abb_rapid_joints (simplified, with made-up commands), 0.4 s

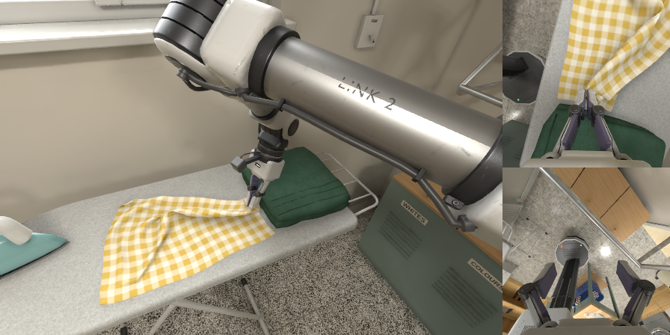R joints 154 0 88 0 -66 0, 563 -247 1330, 0 0 -100, 0 -100 0, 96. L joints 138 73 105 -89 -65 -9, 318 592 956, -32 14 -94, 49 87 -4, 2. Torso joints 810. Camera -125 451 1461, 72 24 -64, 35 -94 4
T_ROB_R: MoveAbsJ [154.1,0.2,87.6,-0.1,-66.4,0.0], v10, fine, tool0;
T_ROB_R: g_MoveTo 96.0;
T_ROB_L: MoveAbsJ [137.9,73.4,105.0,-88.6,-65.5,-9.0], v10, fine, tool0;
T_ROB_L: g_MoveTo 1.9;
Set_torso [809.9];

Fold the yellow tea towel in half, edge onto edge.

T_ROB_R: MoveAbsJ [154.3,0.1,87.9,-0.1,-66.3,0.0], v10, fine, tool0;
T_ROB_L: MoveAbsJ [124.6,66.1,107.0,-86.0,-51.1,9.5], v200, fine, tool0;
T_ROB_L: g_MoveTo 4.9;
